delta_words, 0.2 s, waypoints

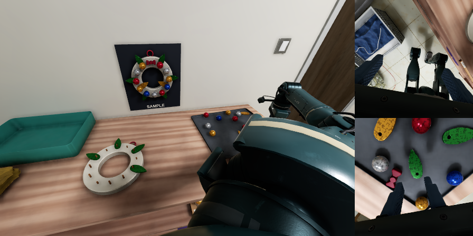R 485 426 527, -1 100 0, 37 1 93, 39. L -388 161 -33, 0 100 0, 64 0 77, 110. Base. Head -50 35. Camera 507, 0 57 82, 100 0 0

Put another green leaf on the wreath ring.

R right 10 down 15 away 4 tipaway 0 L right 0 B500500500
